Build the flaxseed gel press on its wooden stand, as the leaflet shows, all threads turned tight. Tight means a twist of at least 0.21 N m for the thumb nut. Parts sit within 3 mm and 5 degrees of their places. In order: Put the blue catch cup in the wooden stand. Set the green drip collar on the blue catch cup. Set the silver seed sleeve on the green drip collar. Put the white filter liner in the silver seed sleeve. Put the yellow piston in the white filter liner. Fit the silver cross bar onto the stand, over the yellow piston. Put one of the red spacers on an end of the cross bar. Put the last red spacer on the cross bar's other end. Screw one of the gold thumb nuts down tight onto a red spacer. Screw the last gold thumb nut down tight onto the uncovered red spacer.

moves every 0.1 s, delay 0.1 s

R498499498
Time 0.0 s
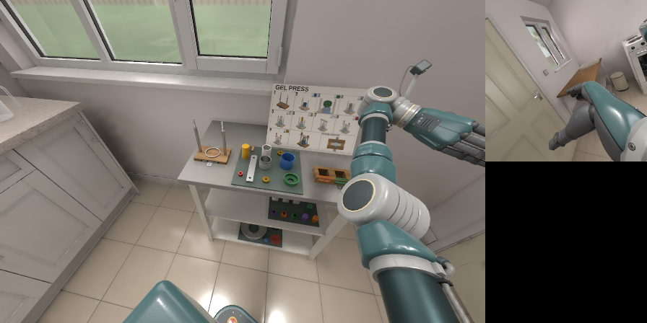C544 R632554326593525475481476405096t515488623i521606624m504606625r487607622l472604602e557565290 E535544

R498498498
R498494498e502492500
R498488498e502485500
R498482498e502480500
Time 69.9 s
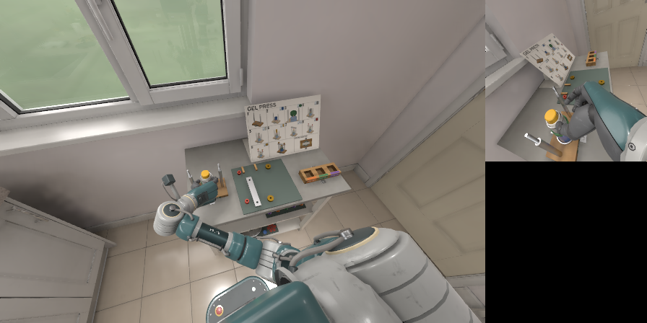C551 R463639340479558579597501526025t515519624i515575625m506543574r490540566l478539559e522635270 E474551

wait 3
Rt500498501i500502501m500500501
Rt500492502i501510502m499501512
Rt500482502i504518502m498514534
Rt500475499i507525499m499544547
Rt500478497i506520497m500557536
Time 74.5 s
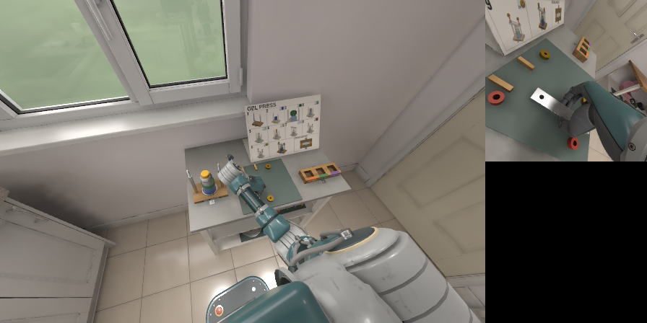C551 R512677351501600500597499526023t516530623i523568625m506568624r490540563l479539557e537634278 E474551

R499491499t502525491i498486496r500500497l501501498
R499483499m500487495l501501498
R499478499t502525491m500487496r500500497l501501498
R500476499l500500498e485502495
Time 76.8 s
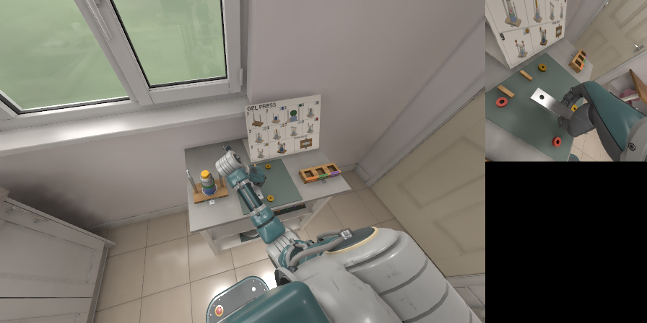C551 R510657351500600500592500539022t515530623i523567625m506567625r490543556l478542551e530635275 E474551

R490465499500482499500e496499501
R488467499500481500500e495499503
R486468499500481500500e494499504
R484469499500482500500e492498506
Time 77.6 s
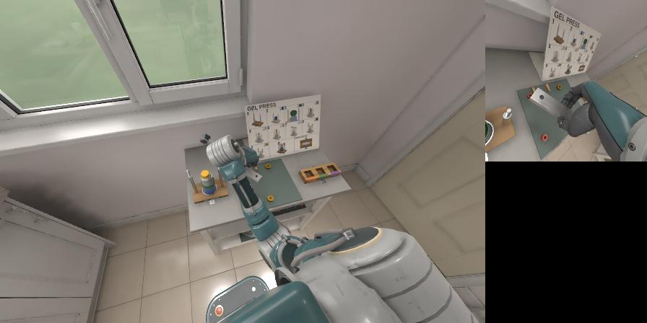C551 R496628352502600500554499584022t515530623i523567625m506567625r490543556l478542551e522633279 E474551

R478476499500481500500e488494510
R476481499500482500500
R475486499500482500500
R473491499500482500500
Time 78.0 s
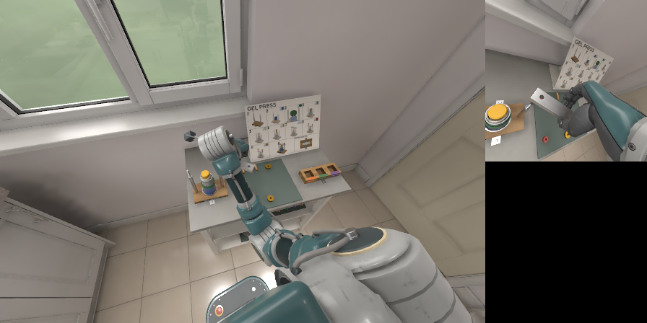C551 R486621352502600500528499596022t515530623i523567625m506567625r490543556l478542551e518630283 E474551

R472495499500482500500
R470500499500482500500
R469505500500482500500
R468509500500482501500
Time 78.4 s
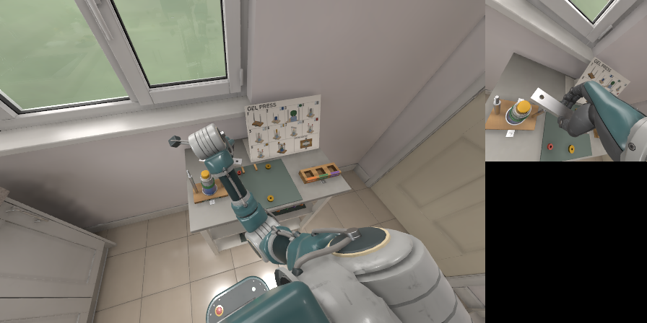C551 R475622352503600500505500600022t515530623i523567625m506567625r490543556l478542551e515629285 E474551

R467512499500482501500e501500502
R469512499501483500500e508498509
R475510499501486500500e513497514
R483507499500490500500e512496513
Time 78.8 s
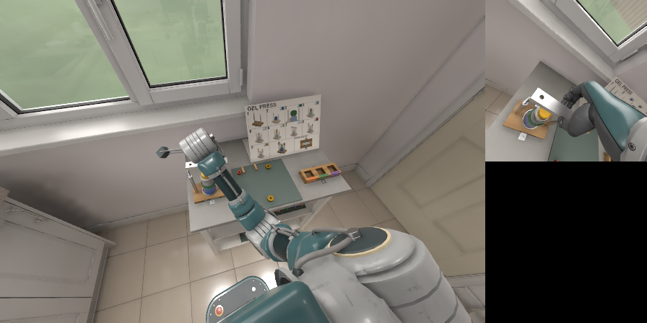C551 R462627352503600501479500598022t515530623i523567625m506567625r490543556l478542551e518628288 E474551

R490504499500494501500e509497510
R494501499500497501500e506498507
hold
hold
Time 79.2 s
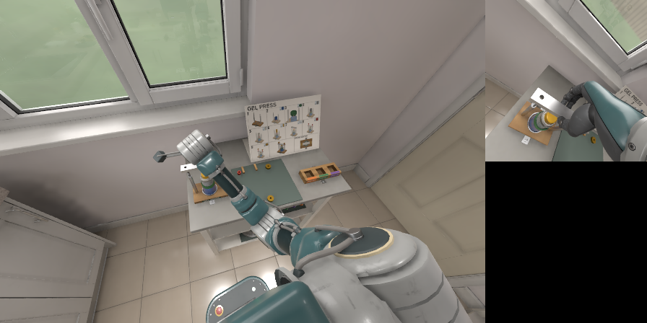C551 R459628352502600501474500596022t515530623i523567625m506567625r490543556l478542551e520627291 E474551

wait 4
Rm499486494
R501499498
hold
hold
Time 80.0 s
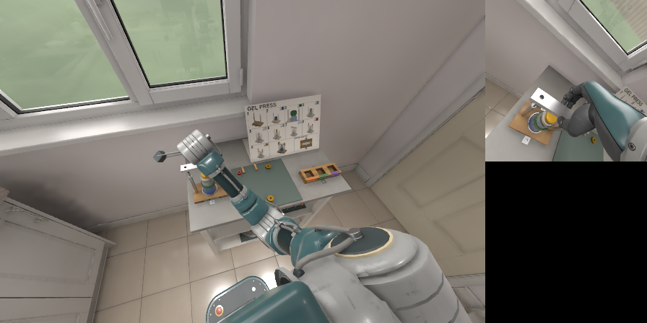C551 R459628352502600501474500596022t515530623i523567625m506567624r490543556l478542551e520628291 E474551

hold
R500502499500501499500e504499502
R501505498e508499504
R502507499e510500504
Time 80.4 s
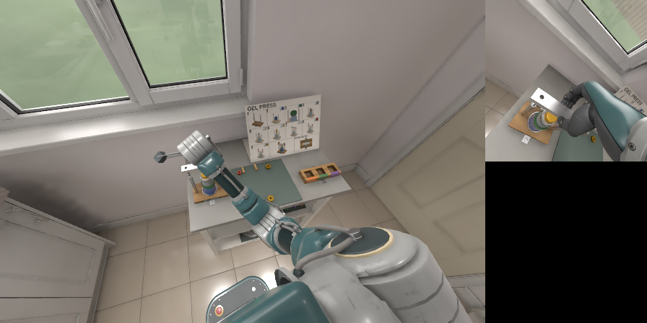C551 R459630352503600501475500597022t515530623i523567625m506567624r490543556l478542551e522627292 E474551

R501508499e510500504
R500512498e513499505
R500517499e517499506
R501520499e518498507
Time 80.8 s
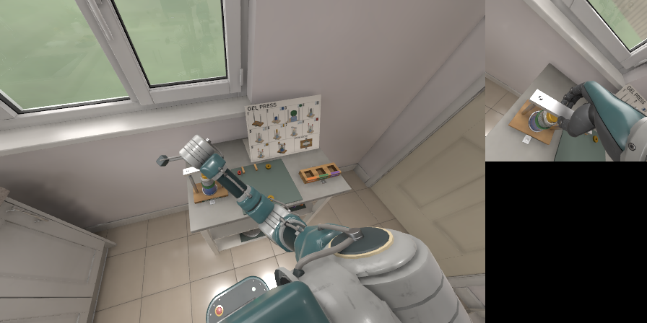C551 R459634353502600502474499597022t515529623i523566624m506566623r490543556l478542551e527627295 E474551

R502523499m500488496e517498505
R501521499e512500501
R500514499t501517494i499491498m500493498
R499502499t500496501i500503501m500507502
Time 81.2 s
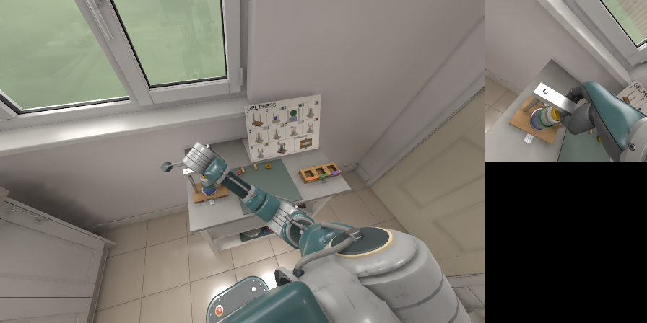C551 R460641352503600501474500597001t516541620i522559623m506555620r490543556l478542551e532627295 E474551

Rt500488504i501508502m500511504
Rt500487503i501508501m500510502
Rt500490502i501506501m500507501
Rt500495500i500504500m500504500
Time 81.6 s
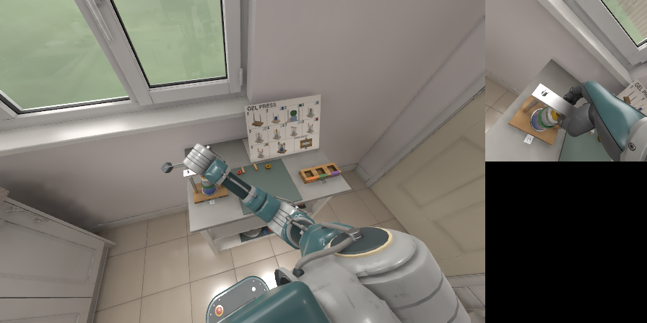C551 R460641352503600501474500597024t516528623i523568624m506568623r490543556l478542551e532627295 E474551

Rt500496500i500503500m500503500
Rm500502500
Ri500501500
Rt500498500r500499501l500499501
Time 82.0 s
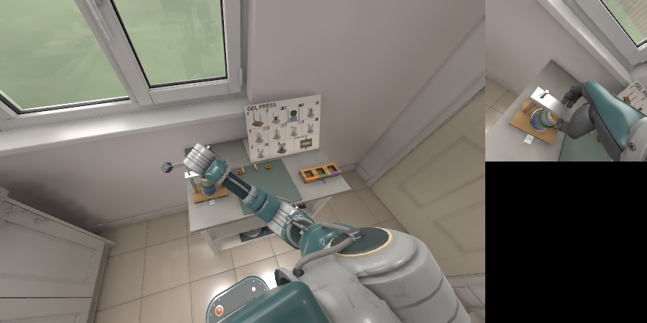C551 R460641352503600501474500597031t515525623i523571625m506571624r490543556l478542551e532627295 E474551

Rt500497501m500500501r500500503l500500503
Ri500500501r500499504l500499504
Ri500501501m500501501r500497505l501497504
R500498498r500498506l501498505
R500488498r500500503
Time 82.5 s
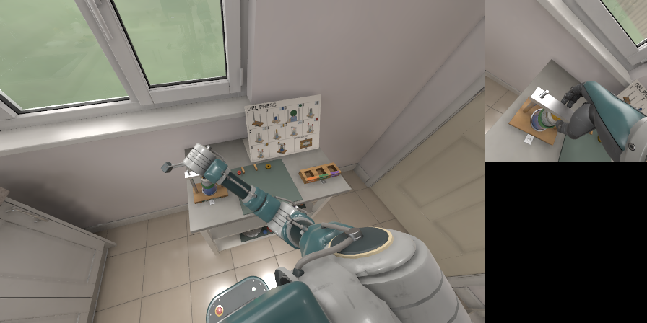C551 R460641352503600501474500597035t515522624i523572625m506572625r490541561l478539556e532627295 E474551

R500476498r500500503l500500502
R501466492r500500502l500500501
R504463485l500500501
R516475479r500500501
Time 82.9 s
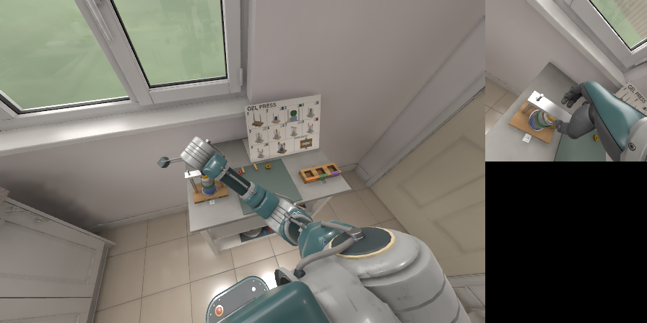C551 R461627349503600501475500597035t515522624i523572626m506572625r490541565l478539559e529624298 E474551

R529493476t500501500i500499500m500499500
R538514480t500505500i500497500m500498500
R540527487t500501500i500499500m500499500
R540533492499501501500t500506499i500496499m500497499e552506473
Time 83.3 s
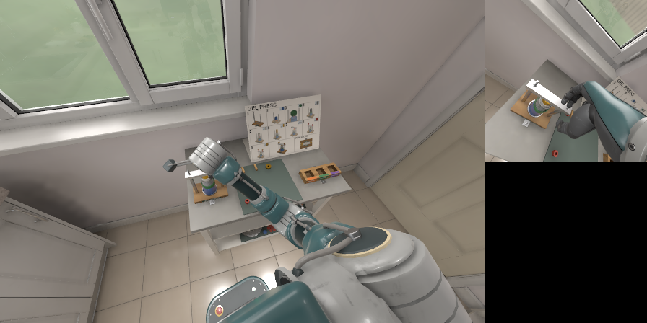C551 R473629342503600501474500597031t515524624i523570626m506571625r490541566l478539559e544629290 E474551

R539534493t500498500i500501500m501500500e552502471
R539535493
R538535492m500501501
R534537493
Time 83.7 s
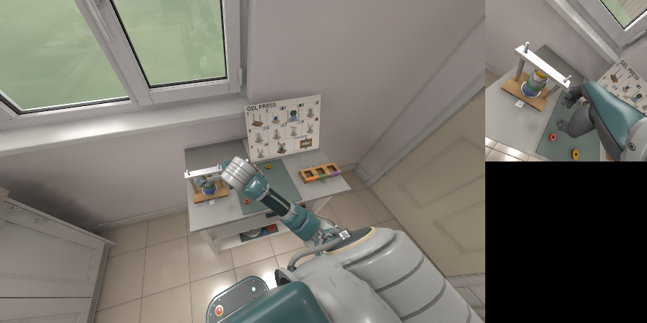C551 R491645339502600500475500597032t515524624i523571625m507570625r490541566l478539559e565628277 E474551

R528538495500500501500
R520536496
R513533497
R507531498
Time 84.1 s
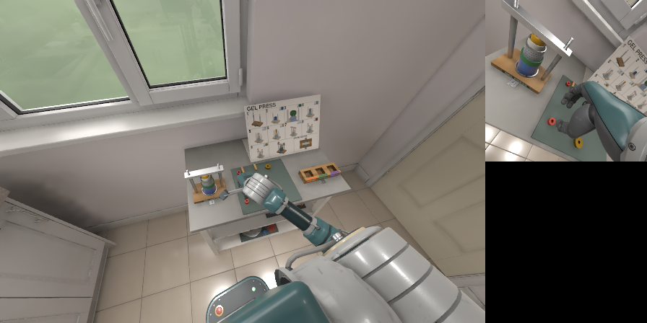C551 R501661338501600500475500597033t515523624i523571625m506571625r490541566l478539559e575626267 E474551

R504528498
R502520498
R501511499
R500505499
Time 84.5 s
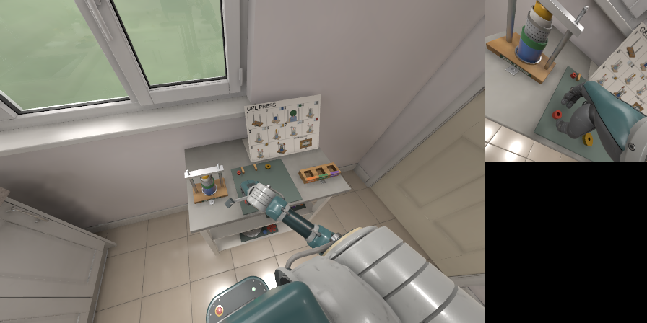C551 R504672338501600500474500597033t515523624i523571625m506571625r490541566l478539559e576626264 E474551

hold
hold
hold
hold
R499506498500500501500
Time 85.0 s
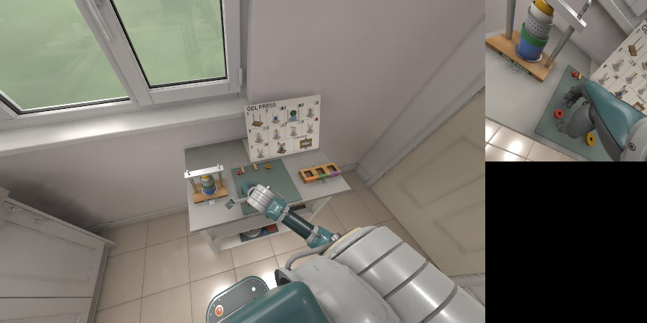C551 R504672338501600500475500597033t515523624i523571625m506571625r490541566l478539559e576626264 E474551

R498512497t500502500i500497500m500497500
R499512498i500499500m500499500
R499508499t500507499i500496499m500497499r500500499l501500499
R499504499t500503500i500497500m500497500r500499500l501500500
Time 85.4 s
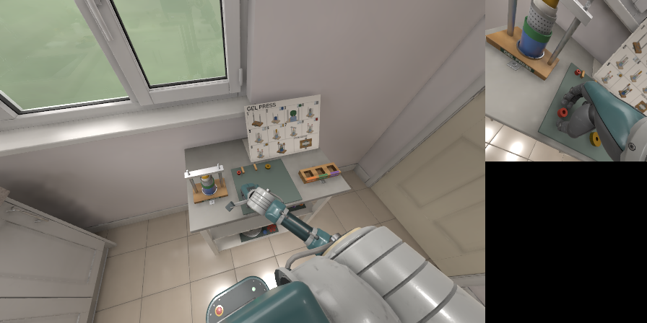C551 R503677337500600500474500597026t515527624i523568625m506568625r490541565l479539559e575627262 E474551

Rt500503500i500498500m500498500
Rt500499501r500500501l500500501
Rt500501500i500499500m500499500
Rt500506499i500496499m500496499r500501498l500500499
Rt500504500i500495500m500496500r499500500l500499500
Rt500503500m500496500l500499500
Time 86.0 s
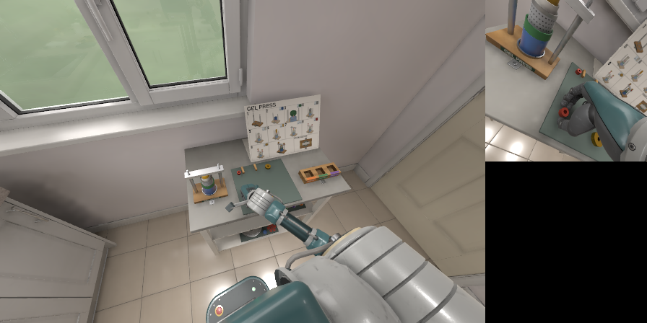C551 R503677337500600500475500597019t515530624i523564625m506564625r490541565l479539559e575627262 E474551

Rt500502501i500497501m500496501r500500501l500500501
R500500499t500503500i500496500m500496500
Rt500499500i500495500m500501500
Ri500494500
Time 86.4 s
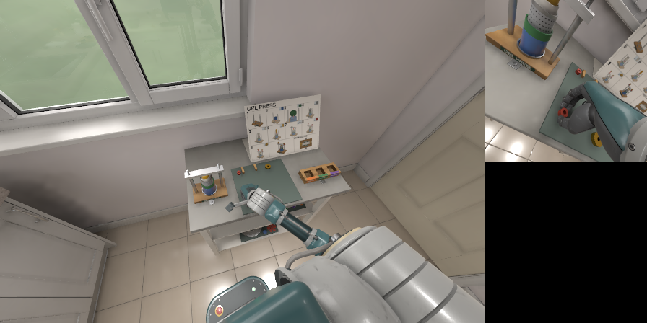C551 R503677337500600500474500597014t515532625i524560626m506561626r490540566l478539560e575627262 E474551

Rt500505499i500499499m500497499l500500499
Rt501511497i499498498m500494498r500500498l500500498
R500498499t501509498i500500499m500495499r500500497l501500497e503498503
R500491499t500509498i500498500r500500497e505497504
